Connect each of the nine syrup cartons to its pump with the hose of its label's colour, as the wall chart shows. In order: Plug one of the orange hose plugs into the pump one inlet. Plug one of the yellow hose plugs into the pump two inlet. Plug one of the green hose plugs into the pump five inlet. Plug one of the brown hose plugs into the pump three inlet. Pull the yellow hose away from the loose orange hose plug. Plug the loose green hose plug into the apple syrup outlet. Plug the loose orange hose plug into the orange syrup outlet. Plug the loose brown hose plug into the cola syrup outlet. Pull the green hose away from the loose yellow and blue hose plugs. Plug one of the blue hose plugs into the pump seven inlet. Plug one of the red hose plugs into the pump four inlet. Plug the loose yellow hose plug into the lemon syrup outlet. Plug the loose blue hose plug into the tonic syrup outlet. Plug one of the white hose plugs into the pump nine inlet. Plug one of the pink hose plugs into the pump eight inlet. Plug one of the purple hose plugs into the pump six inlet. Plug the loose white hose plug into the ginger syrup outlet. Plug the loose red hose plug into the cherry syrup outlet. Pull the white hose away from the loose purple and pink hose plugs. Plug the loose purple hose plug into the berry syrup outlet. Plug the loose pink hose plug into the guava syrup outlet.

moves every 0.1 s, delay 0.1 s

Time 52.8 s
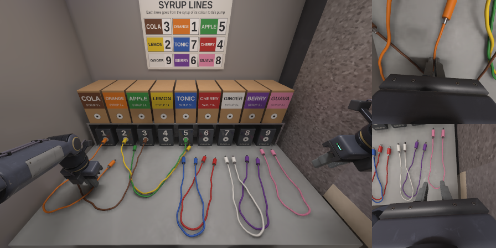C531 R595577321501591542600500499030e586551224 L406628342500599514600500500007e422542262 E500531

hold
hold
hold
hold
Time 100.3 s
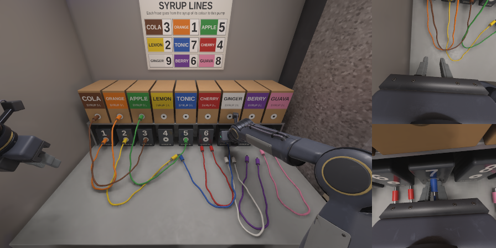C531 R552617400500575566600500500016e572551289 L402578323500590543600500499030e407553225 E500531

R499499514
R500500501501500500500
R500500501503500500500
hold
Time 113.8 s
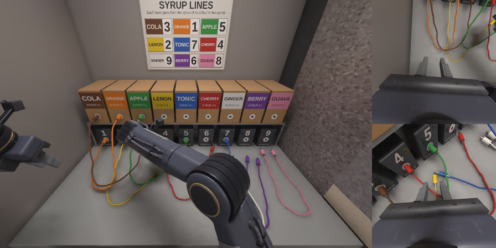C531 R478610374540576551578501438029e513558292 L402578322500590543600500499030e407553225 E500531

R508514508491502507500
R510518511489503509500
R511520511489503509500
R509520510490503508500
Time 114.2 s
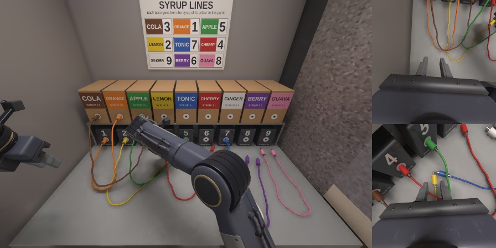C531 R480616377534585541576501435029e516561298 L402578322500590543600500499030e407553225 E500531

R506518506493502505500
R505516503
R503512501
R502508501
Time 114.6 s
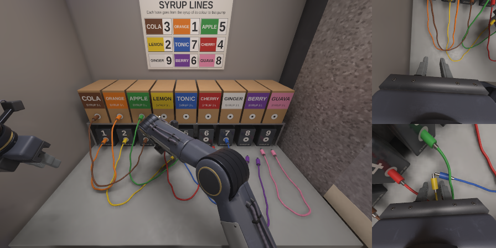C531 R483623380528591531574500433029e519564303 L402578322500590543600500499030e407553224 E500531

R502504500
hold
hold
hold
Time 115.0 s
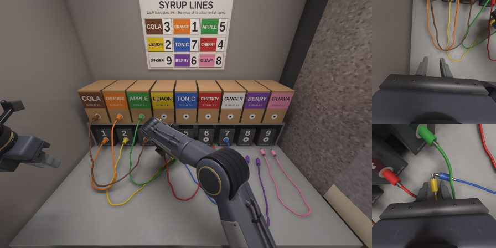C531 R483626380528591531574500433029e519565304 L402578322500590543600500499030e407553224 E500531

R500499499500500500470
hold
hold
hold
hold
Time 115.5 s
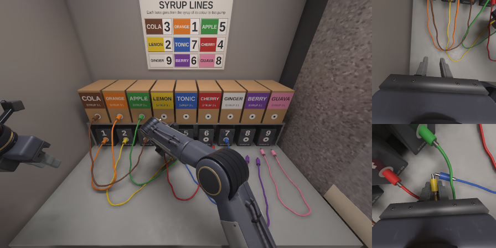C531 R483626380528591531574500433017e519565304 L402578322500590543600500499030e407553224 E500531

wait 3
R501493499
R501485500
R500475500501498500500
R499469501502495499500
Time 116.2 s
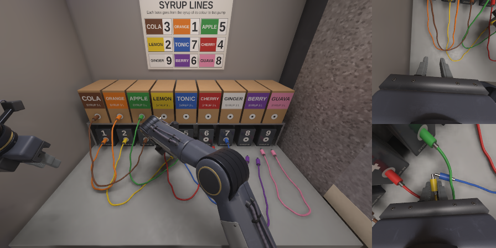C531 R483624381528591531574500433016e519564304 L402578322500590543600500499030e407553224 E500531

R497467503504490497500
R494468505506486495500
R493470506508484495500
R493472507508483496500
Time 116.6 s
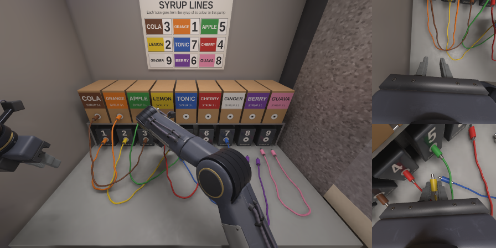C531 R482611382527588540583500444016e518562301 L402578322500590543600500499030e407553224 E500531

R493472506508483497500
R492472506509483497500
R491472506509483497500e512490493
R491473506509483498500
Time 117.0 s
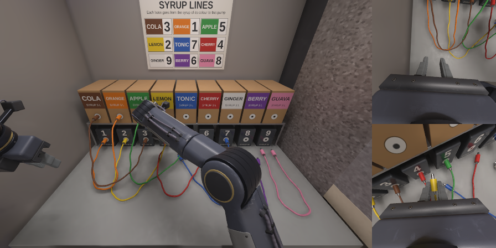C531 R479601385521582554593500463016e521557296 L402578322500590543600500499030e407553224 E500531

R492472506509483499500
R492472506508483499500
R493477509507487499500
R495482512505491500500
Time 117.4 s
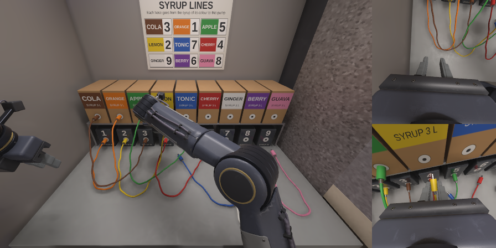C531 R474588388506572569600500491016e527554294 L402578322500590543600500499030e407553225 E500531

R498489511503495500500
R500494509
R501497504
hold
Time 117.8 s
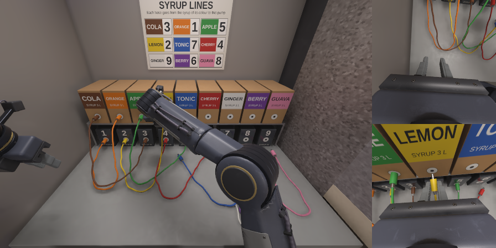C531 R472583393500569573600500500016e527555295 L402578322500590543600500499030e407553224 E500531

hold
R501499499
R501500499
R502505497498501500500
R504512495496503500500
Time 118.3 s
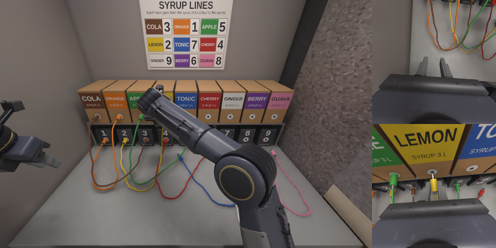C531 R472583394500569573600500499016e527555296 L402578322500590543600500499030e407553224 E500531

R507523491493506501500
R508533487490509501500
R510541485488511501500
R510543484487511501500
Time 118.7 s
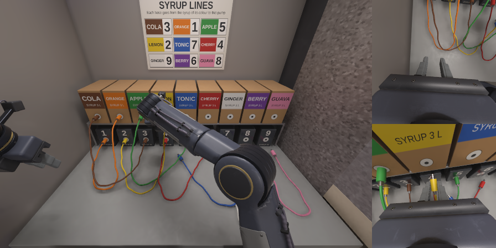C531 R474592390505575566600501491016e526555296 L402578322500590543600500499030e407553224 E500531

R510545483486512502500
R509543483487512503500
R508540485488510503500
R508536487490508503500
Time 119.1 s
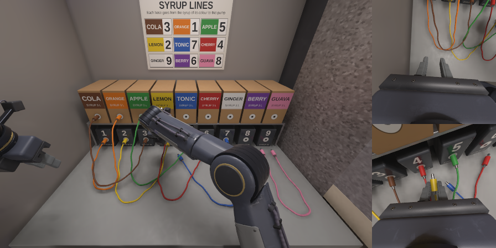C531 R478611384513586549597500474016e525558299 L402578322500590543600500499030e407553224 E500531

R505529491494506502500
R503521495497503501500
R501514497
R501508499500500501514
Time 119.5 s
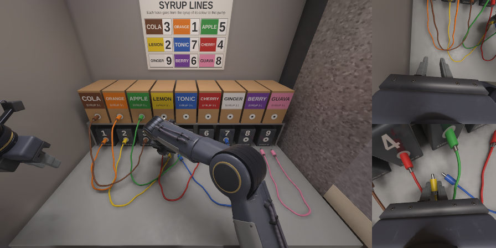C531 R480624380514591539594500466016e526560302 L402578322500590543600500499030e407553224 E500531

R501503499
R501500499500500500500
hold
hold
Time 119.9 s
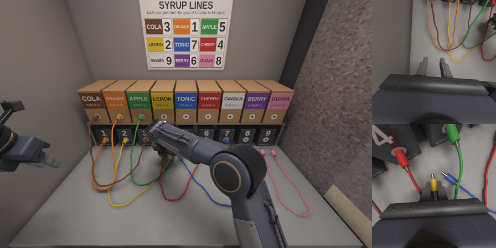C531 R480626380514591539594500465016e526560302 L402578322500590543600500499030e407553224 E500531

hold
R501497499
R500491496
R499484493
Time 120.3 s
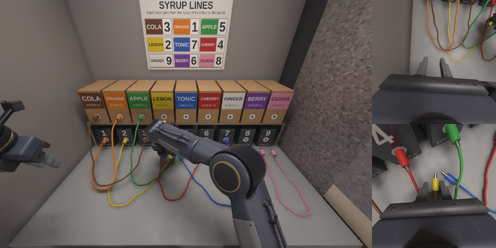C531 R480626380514591538594500466030e526560302 L402578322500590543600500499030e407553224 E500531

R497476489503500499500
R496472486507500498500
R496474485512500496500
R497480487515500494500
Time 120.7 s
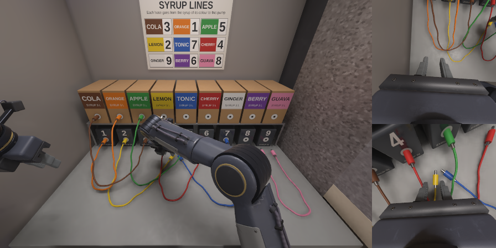C531 R478617376515589543594500466030e526556297 L402578322500590543600500499030e407553224 E500531

R497485489515500495500e497490481
R499489492511500496500e498493487
R500493496506500498500
hold
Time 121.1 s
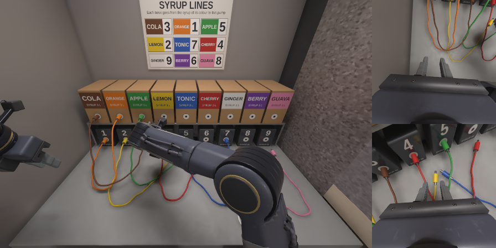C531 R477611372521579558594500466030e525551289 L402578322500590543600500499030e407553225 E500531

hold
hold
hold
R504507503500503500494
R506515507500506500500
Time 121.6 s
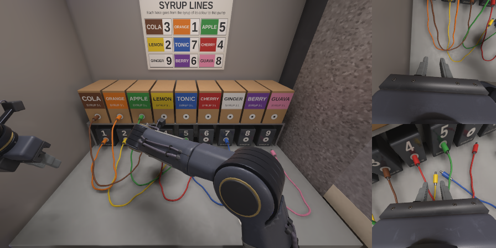C531 R477610372522577560594500466030e525551288 L402578322500590543600500499030e407553225 E500531

R509525512500508500500
R510530515500509500500
R509529513500508500500
R506522508
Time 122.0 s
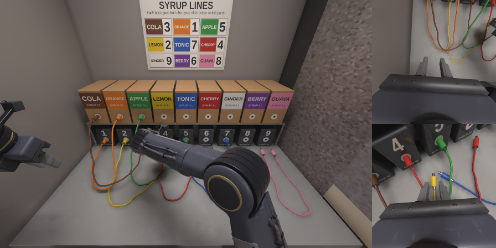C531 R480620377528577557590500456024e520555293 L402578322500590543600500499030e407553225 E500531

R504515504501501500500
R503509502
R501504500500500500500
R501501499
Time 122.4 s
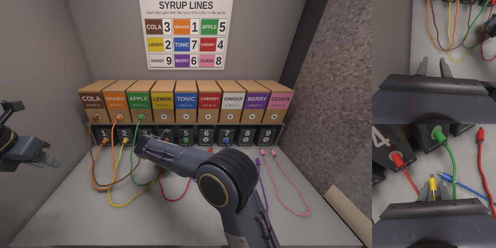C531 R482627379531577557588500452024e518558295 L402578322500590543600500499030e407553224 E500531

hold
R501499499500500500476
hold
hold
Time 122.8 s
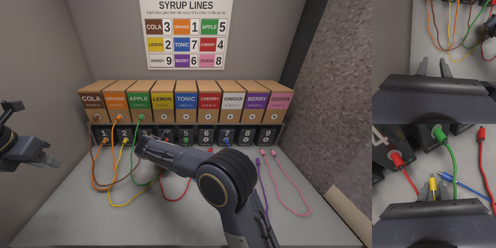C531 R482628380531577556588500452024e518558295 L402578322500590543600500499030e407553224 E500531

hold
hold
hold
R501493499
R501486500
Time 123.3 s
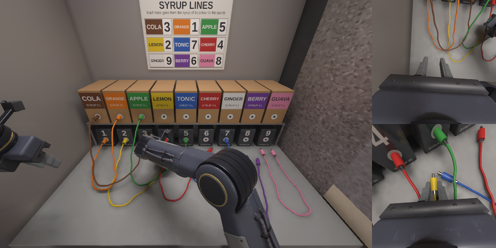C531 R482628380531577556588500452016e518558295 L402578322500590543600500499030e407553224 E500531

R499474501500498500500
R497465503500495500500
R494458506500490500500
R491456509500486500500
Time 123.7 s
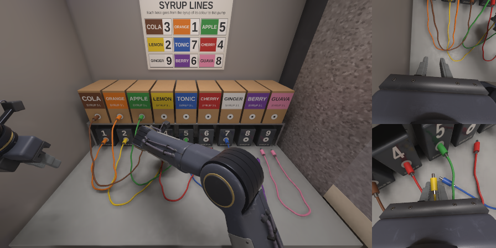C531 R481616381528577558590499457016e520556294 L402578322500590543600500499030e407553225 E500531

R489455511501483501500
R488453512501481501500
R489454512500481500500
R489457512500483500500
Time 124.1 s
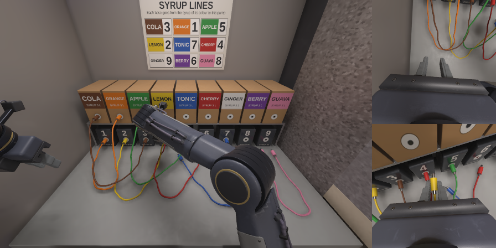C531 R476599385514577563597500478016e525554294 L402578322500590543600500499030e407553224 E500531

R491464514500486500500
R494473514501490500500
R498484512501495500500
R500492509
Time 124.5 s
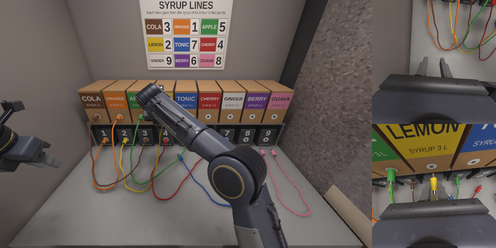C531 R472583392501577564600500499016e524557298 L402578322500590543600500499030e407553224 E500531

hold
R501499501
hold
hold
hold
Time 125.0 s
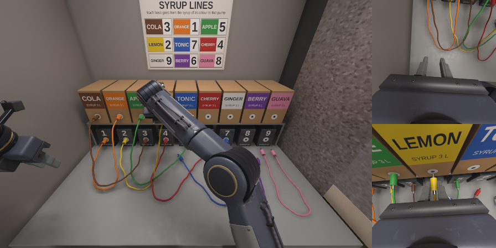C531 R472583394501576565600500499016e522560300 L402578322500590543600500499030e407553224 E500531

hold
R500499500500499500500
R500499502
R500499504
R500499504
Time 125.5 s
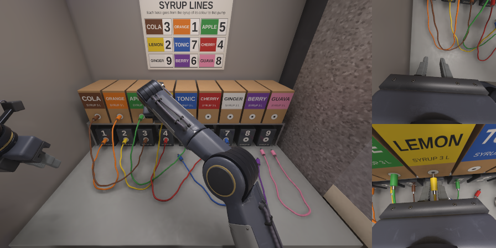C531 R472582395500576565600500500016e522560300 L402578322500590543600500499030e407553224 E500531

R501499504
R501499505
R501499507
R500499507
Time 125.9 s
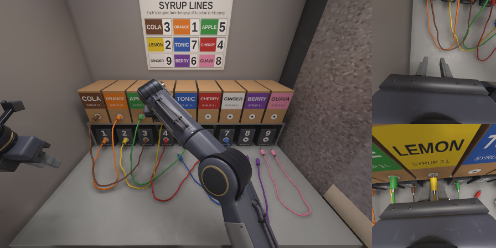C531 R472583396500577564600500500016e520563303 L402578322500590543600500499030e407553225 E500531

R500499507
R500499507
R500499509501499501500
R500499511
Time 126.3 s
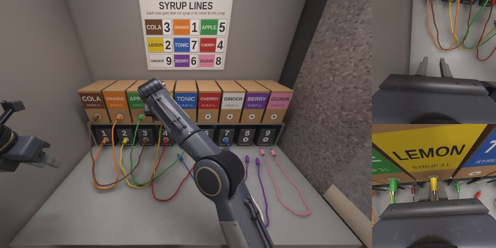C531 R472582398501578563600499500016e517566305 L402578323500590543600500499030e407553225 E500531

R500499513
R500499511
R501499513
R501500501500500500500
